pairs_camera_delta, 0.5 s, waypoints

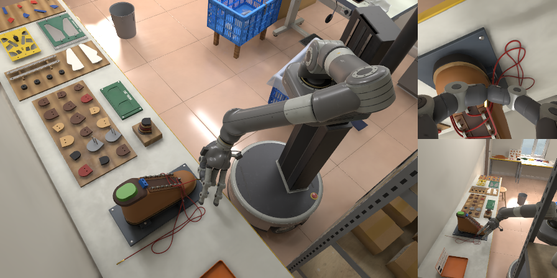R -25 154 1136, -42 75 51, 27 64 -72, 0, tips 0 -11 158, 30 101 174, 0 8 160, -30 100 173. Base. Camera 1128, 5 -57 -82

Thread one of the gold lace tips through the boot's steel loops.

position x=-35 y=-17 z=+26 rotation rx=+21.6 ry=-19.1 rz=-27.2 thumb thumb_x=+0 thumb_y=+3 thumb_z=-2 index index_x=+0 index_y=+1 index_z=+0 middle middle_x=+0 middle_y=-5 middle_z=-3 ring ring_x=+0 ring_y=+1 ring_z=+0 | base forward=+0 left=+0 turn_left=+0.0
